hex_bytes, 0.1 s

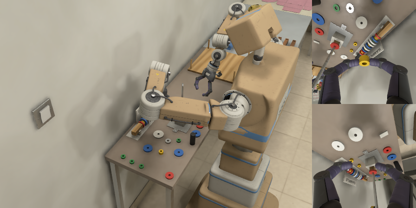R 219 1143 1467, -38 91 -18, 43 0 -90, 52, tips 0 -35 133, 0 34 133. L -20 1062 1288, -6 90 42, -99 -1 -12, 17, tips 0 18 130, 0 -15 130. Base. Camera 1275, -1 64 77, 100 2 0

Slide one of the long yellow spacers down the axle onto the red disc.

8047FF7FF8008008009608008008008008008007357187387ED8047DBFBF800800800800800800800800800
